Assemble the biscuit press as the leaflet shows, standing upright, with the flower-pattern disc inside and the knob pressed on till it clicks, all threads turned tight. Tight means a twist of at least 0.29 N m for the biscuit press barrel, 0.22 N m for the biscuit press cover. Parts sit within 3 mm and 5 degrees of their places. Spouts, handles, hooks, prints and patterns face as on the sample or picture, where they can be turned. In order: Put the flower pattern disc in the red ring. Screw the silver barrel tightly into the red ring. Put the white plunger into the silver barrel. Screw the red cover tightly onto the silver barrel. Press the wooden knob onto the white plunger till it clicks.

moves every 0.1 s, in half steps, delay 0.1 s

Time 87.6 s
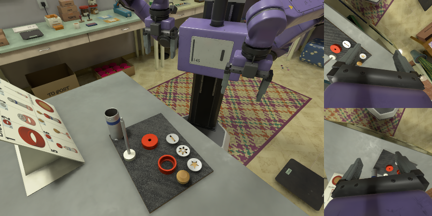C542 R499576422500600500592500461094e461535495 L562586369500600500592500461094e633531414

hold
B501500496
B502500487
B504500473
L496500500 B506500460
R496500502 B508500448
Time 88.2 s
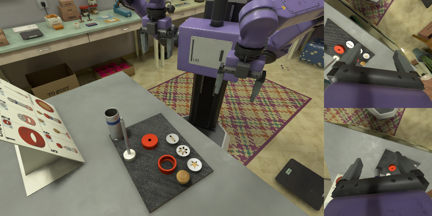C542 R494576426500600500589500454094e460535501 L552586368500600500589500454094e626531408

B510499439
R498500502 B511499432
L498500502 B511499428
L498500502 B511499425
B512499425
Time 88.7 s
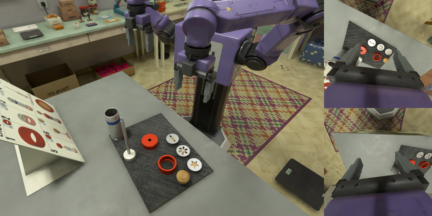C542 R473576446500600500572500431094e462535525 L512586374500600500572500431094e598531393

B512499428
B511499433
B509499440
B508499450
L504498500 B506500461
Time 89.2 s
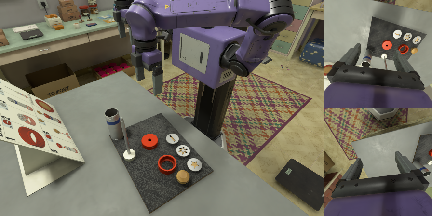C542 R461576464500600500556500417094e469535546 L485586386500600500556500417094e569531385

B504500473
B502500486
R502498498 L504500498
hold
R502500498 L502500498
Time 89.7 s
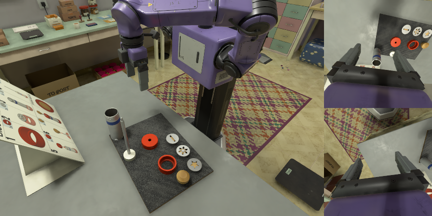C542 R459576469500600500552500414094e471535550 L479586389500600500552500414094e563531384

hold
hold
hold
L502502498500498500500
L511512489500492500500
L525526477500482500500
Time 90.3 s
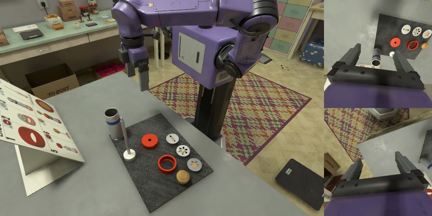C542 R459576468500600500552500414094e471535550 L480586389500600500552500415094e564531384

L544546456500470500500
L561562441500458500500
L573574430500450500500e566518465
L576578426500448500500e568522465
L576578426500446500500e566526467
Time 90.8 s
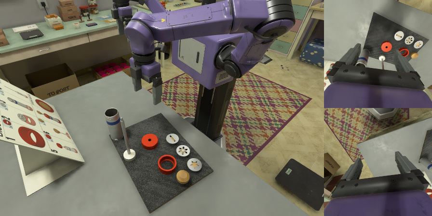C542 R459576468500600500552500414094e471535550 L493600376500600500577500436094e576534377

L576580426500446500500e565526473
L576580426500446500500e561526475
L578580426500446500500e557526479
L576578426500448498500e553526481
L571574430500450498466e545526486
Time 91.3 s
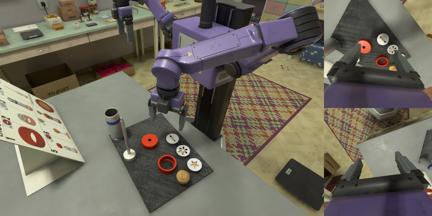C542 R459576468500600500552500414094e471535550 L508616361499600500595501468094e590540372

L557558443498460498500e536522490
L542542460498470500500
L523522479
L512510491500492500500
hold
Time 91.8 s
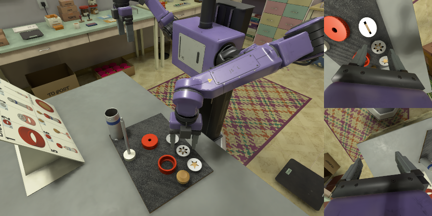C542 R460576468500600500552500414094e471535550 L518627351499600500600501493060e595544370

L500500500
hold
hold
hold
L500516500
L498532500500502498500
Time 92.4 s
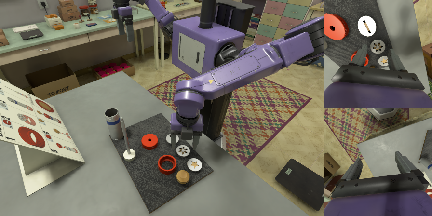C542 R460576468500600500552500414094e471535550 L519628351500600500600500494060e595544370

L500540500
L500536498
L500522500
hold
hold
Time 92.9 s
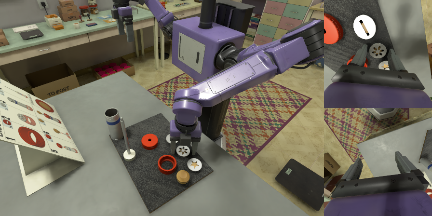C542 R459576468500600500552500414094e471535550 L518634351500600500600500493060e593545369

L500500500
L500500500500500500460
L500500500500500500460
L500500500500500500460
L500500500500500500490
L500490500500498500490e506500500
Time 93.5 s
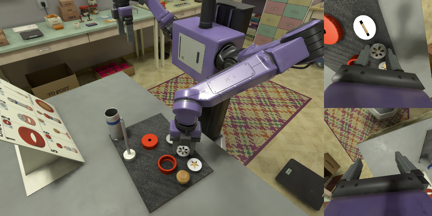C542 R459576468500600500552500414094e471535550 L518634351500600500600500493047e593545369

L498470498500494500490e508494506
L492454492500490500500
L479448481500484500500
L458458464500476500500
L437476443500470500500e428492498
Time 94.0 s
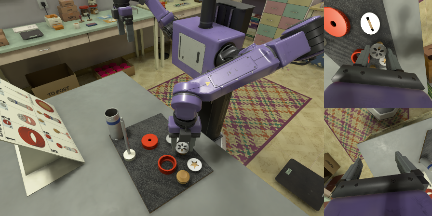C542 R460576468500600500552500414094e471535550 L514625346501600500600499505047e590542370

L431490437498470500500e420502492
L439496445498476502500
L460496464498484502500
L481496481
L494498494
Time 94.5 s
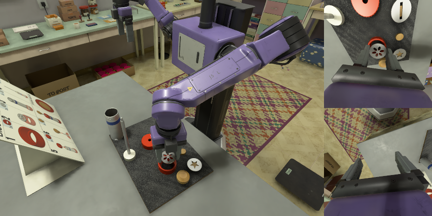C542 R459576468500600500552500414094e471535550 L504624337500600500598500519047e577543369

hold
hold
L500512500
L502522500
L502528500
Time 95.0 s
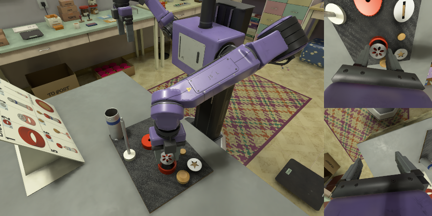C542 R459576468500600500552500414094e471535550 L504626337500600500598500519047e576543369

L502526500500498500500
L500522500
L500516500
L500510500
L500504500500500500510
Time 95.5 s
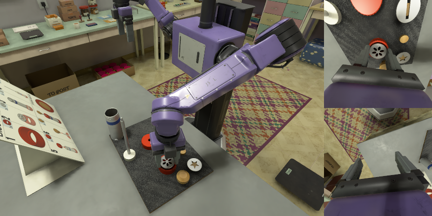C542 R459576468500600500552500414094e471535550 L504630337500600500598500520048e575544368

L500502500500500500507
L500502500
hold
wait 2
L500486502
L496468506500500500514e506492506
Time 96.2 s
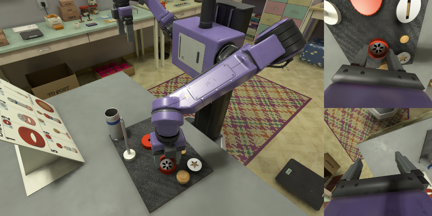C542 R459576468500600500552500414094e471535550 L504629337500600500598500520054e575544368

L483444525e501482514
L468430544
L451424564
L438428577500498500500
L426432582502492500500e448466543
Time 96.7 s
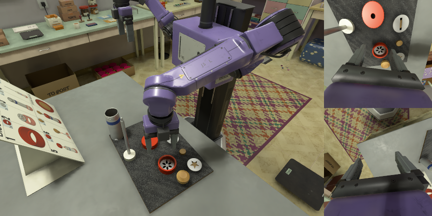C542 R460576468500600500552500414094e471535550 L496616347500600499598500520068e572538374

L420436580502486500500e440474543
L414442574502482500500e430480546
L405446571500482500500e420488548
L397452563500480500500e410500548
L393458557500480500500e404512547
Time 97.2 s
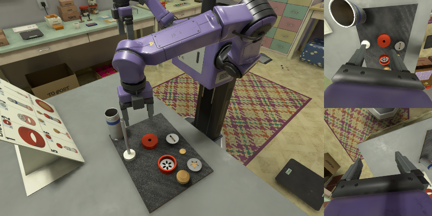C542 R460576468500600500552500414094e471535550 L476603363501600500595500532068e556533385

L392472547500480500500
L400484539500484502500
L423502526500488502500
L451514514500490502500
L478516505
